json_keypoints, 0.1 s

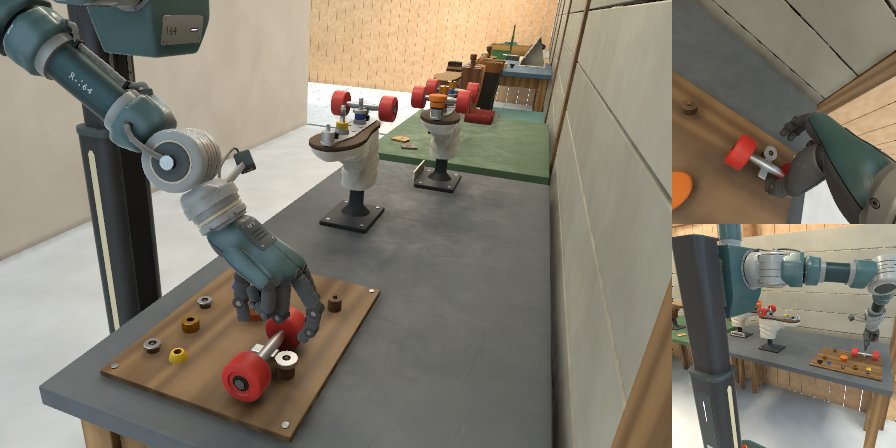R 569 -453 839, 1 0 -100, 100 0 1, 70, tips 15 4 124, 24 89 126, 7 89 125, -10 40 66, -21 39 60. Base. Camera 814 -921 1199, -32 86 -40, 93 36 5
{"arm": {"points": [567.3, -453.0, 958.8, 523.6, -452.5, 838.3, 614.0, -452.5, 839.4], "thumb": [15.2, 4.0, 124.5], "index": [24.0, 89.3, 125.6], "middle": [6.5, 89.4, 125.3], "ring": [-9.7, 40.4, 66.1], "little": [-21.1, 38.7, 59.8]}, "base": [0.0, 0.0, 0.000]}

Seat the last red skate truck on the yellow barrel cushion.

{"arm": {"points": [567.1, -453.6, 940.7, 523.4, -453.1, 820.2, 613.6, -453.1, 821.3], "thumb": [15.6, 3.8, 124.5], "index": [24.0, 89.7, 125.6], "middle": [6.5, 89.6, 125.3], "ring": [-9.8, 40.3, 65.3], "little": [-20.8, 38.7, 59.8]}, "base": [-0.1, -0.1, 0.000]}
